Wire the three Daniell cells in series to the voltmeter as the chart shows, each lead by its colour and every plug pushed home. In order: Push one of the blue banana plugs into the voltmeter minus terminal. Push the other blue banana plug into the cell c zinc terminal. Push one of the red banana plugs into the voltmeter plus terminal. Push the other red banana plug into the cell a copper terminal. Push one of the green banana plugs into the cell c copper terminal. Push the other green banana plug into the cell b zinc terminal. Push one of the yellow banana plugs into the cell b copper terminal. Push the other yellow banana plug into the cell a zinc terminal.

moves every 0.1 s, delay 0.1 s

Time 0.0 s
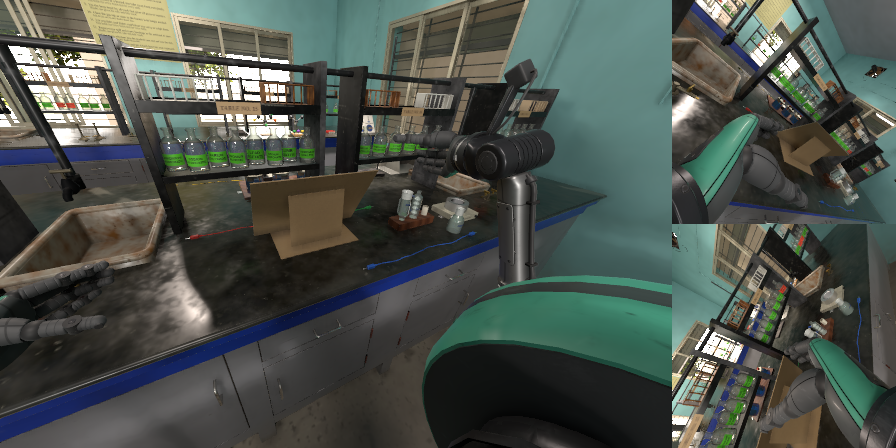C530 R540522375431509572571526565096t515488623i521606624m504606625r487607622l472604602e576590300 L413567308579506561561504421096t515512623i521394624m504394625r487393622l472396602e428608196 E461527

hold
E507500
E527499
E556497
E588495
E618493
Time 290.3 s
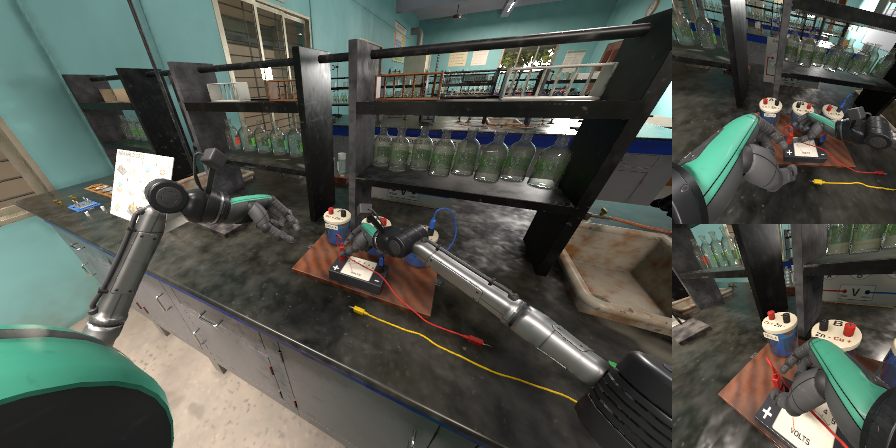C532 R499598374431571517521496598016t516525624i515568625m507544569r490539562l478539557e569566267 L472565349570570487481500402016t515475624i515431626m506456574r490460566l478461560e402590278 E525528

R513482496m500500502r500500502
R521474493500500499500m500500502l500500501
R525469490499500498500e526486495
R529466484497502496500r499501501e531481493
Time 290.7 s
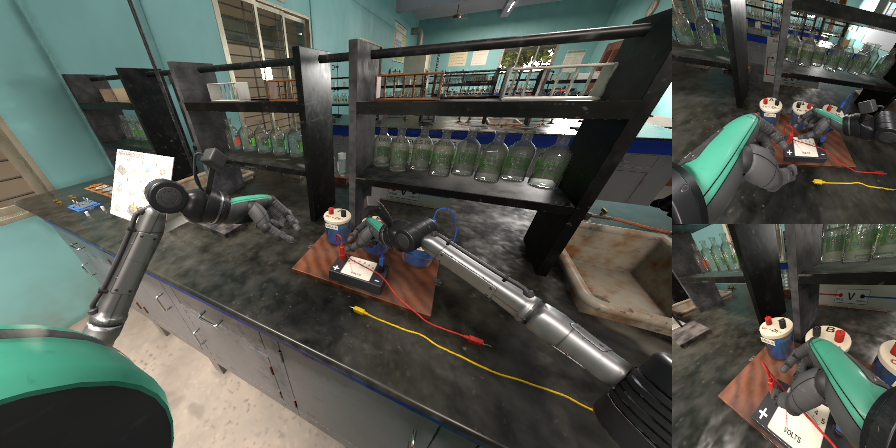C532 R503592373432571517521496598016t516525624i515568626m506543573r491539565l479539559e573565266 L472565349570570487481500402016t515475624i515431626m506456574r490460566l478461560e402590278 E525528

R533465477494504493500
R537470470493504491500
R539477465492504489500
R540486462491505488500
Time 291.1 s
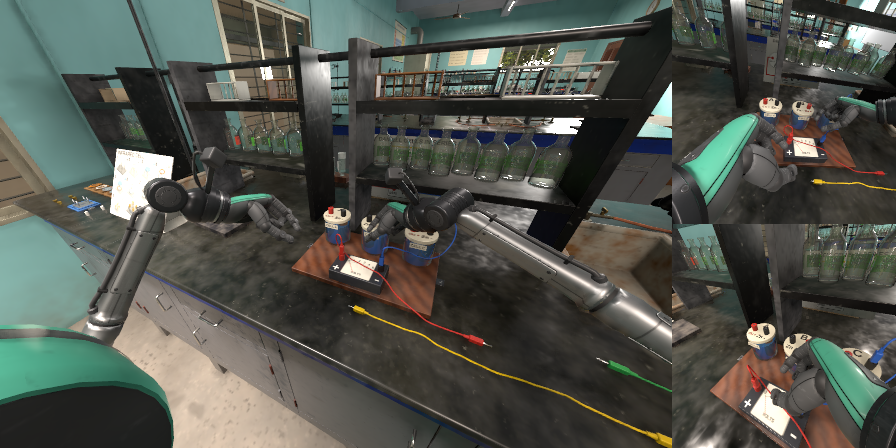C532 R517579364439578516525500597016t516525624i515568626m506543574r490540566l479539560e586557261 L472565349570570487481500402016t515475624i515431626m506456574r490460566l478461560e402590278 E525528

R540492461491505488500e529483479
R540497461491505488500e528484477
R540500461491505488500
R540502460490505488500
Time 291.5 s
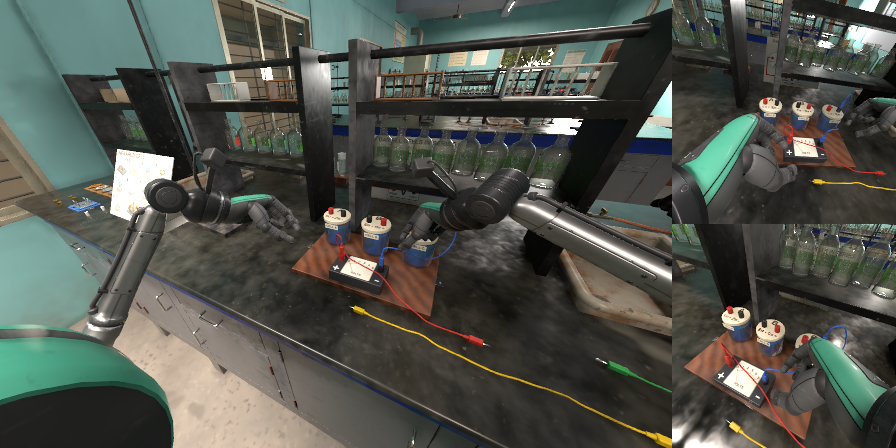C532 R533576348454588511533506594016t516525624i515568626m506543574r490540566l478539560e599551253 L472565349570570487481500402016t515475624i515431626m506456574r490460566l478461560e402590278 E525528

R541501460490505488500
R541502460491506488500
R540503460491506488500e518488474
R540504460491505488500
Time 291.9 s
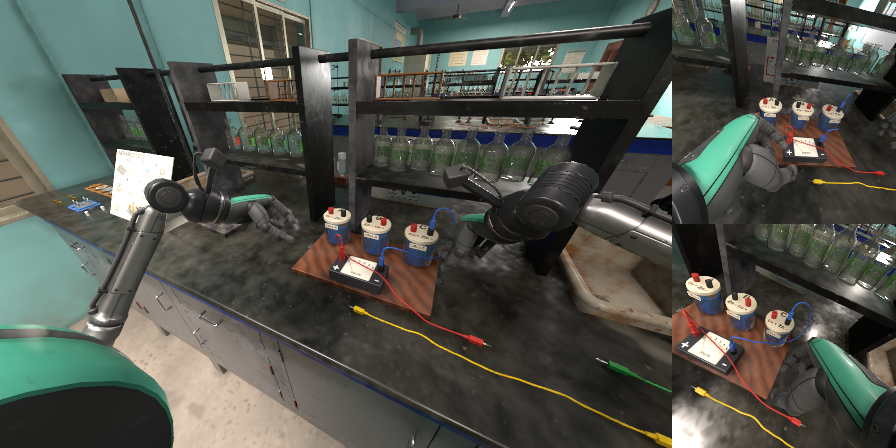C532 R550577332469595503542511590016t515525624i515568626m506543574r490540566l478539560e607548242 L472565349570570487481500402016t515475624i515431626m506456574r490460566l478461560e402590278 E525528

R540504461490505488500
R540506461490505488500
R540507461491505488500
R540508460491505488500
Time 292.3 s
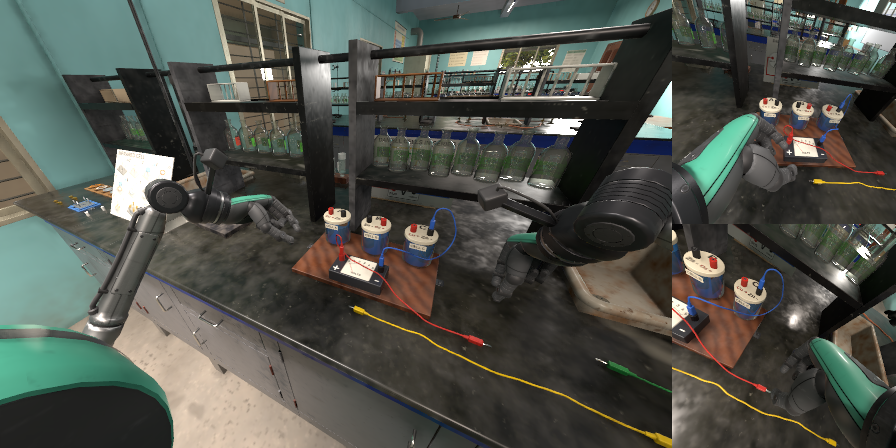C532 R567579316485599493551513585016t515525624i515568626m506543574r490540566l478539560e614544231 L472565349570570487481500402016t515475624i515431626m506456574r490460566l478461560e402590278 E525528

R540509460491506488500e509493471
R540509461491506488500
R541510461491505488500
R541511461491505488500
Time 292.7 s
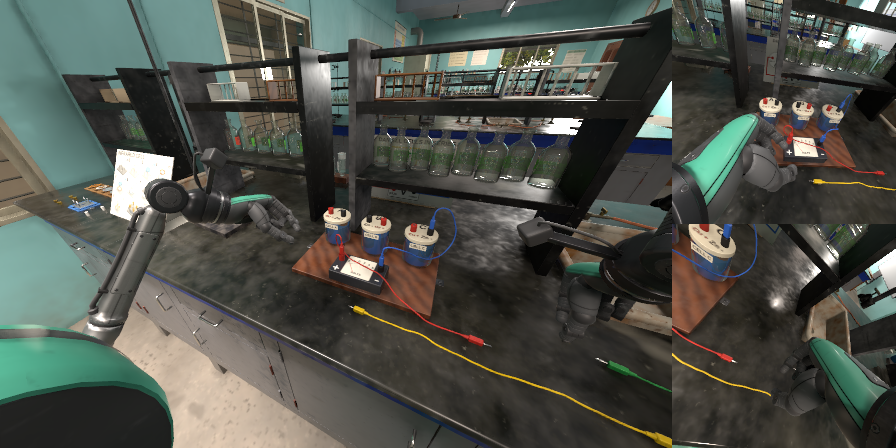C532 R583582300500599483559513579016t515525624i515568626m506543574r490540566l478539560e618542218 L472565349570570487481500402016t515475624i515431626m506456574r490460566l478461560e402590278 E525528

R540512461491506488500
R539513461491506488500
R540514461491505489500
R540514462492505489500
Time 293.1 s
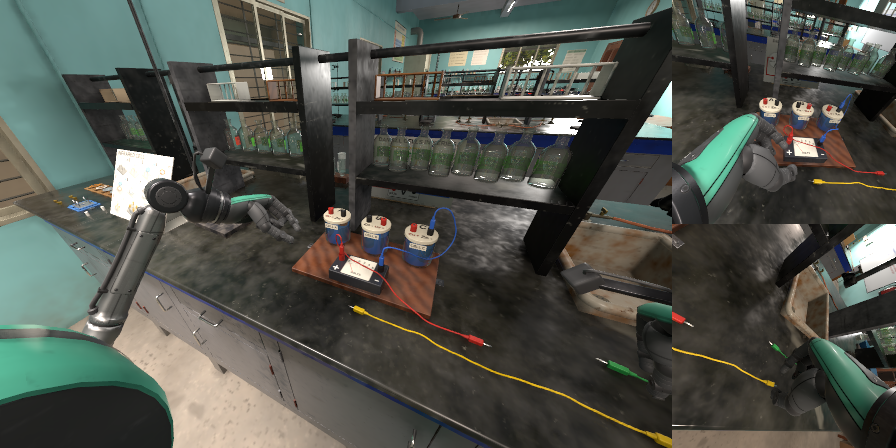C532 R600586283514595471567512573016t515525624i515568626m506543574r490540566l478539560e619542204 L472565349570570487481500402016t515475624i515431626m506456574r490460566l478461560e402590278 E525528

R540513462492505488500
R539513462492505488500
R540513461492505488500
R539514461492506489500
